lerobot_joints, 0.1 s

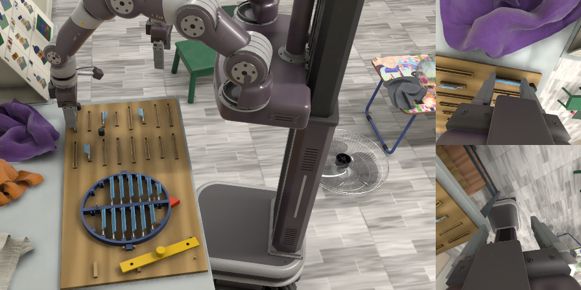R joints -16 19 26 123 0 13 16, 332 -113 88, 0 0 -100, 0 -100 0, 94. L joints -4 51 17 74 -1 38 22, 541 155 39, 1 1 -100, 29 -96 0, 53. Torso joints 705. Base. Camera 45 1221 1072, 5 -70 -71, -99 -12 5
{"right_j1.pos": -15.8, "right_j2.pos": 18.6, "right_j3.pos": 25.6, "right_j4.pos": 122.8, "right_j5.pos": -0.1, "right_j6.pos": 13.0, "right_j7.pos": 15.9, "right_grip.pos": 100, "left_j1.pos": -4.2, "left_j2.pos": 51.4, "left_j3.pos": 16.8, "left_j4.pos": 73.5, "left_j5.pos": -0.6, "left_j6.pos": 37.9, "left_j7.pos": 21.8, "left_grip.pos": 57, "t1.pos": 705.2, "forward.pos": 0.0, "left.pos": 0.0, "turn_left.pos": 0.0}

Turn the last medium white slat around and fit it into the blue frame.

{"right_j1.pos": -15.8, "right_j2.pos": 18.5, "right_j3.pos": 25.7, "right_j4.pos": 122.9, "right_j5.pos": -0.1, "right_j6.pos": 12.9, "right_j7.pos": 15.9, "right_grip.pos": 100, "left_j1.pos": -4.2, "left_j2.pos": 50.1, "left_j3.pos": 16.6, "left_j4.pos": 74.2, "left_j5.pos": -0.6, "left_j6.pos": 38.8, "left_j7.pos": 22.0, "left_grip.pos": 48, "t1.pos": 705.1, "forward.pos": -0.2, "left.pos": 0.0, "turn_left.pos": 0.0}
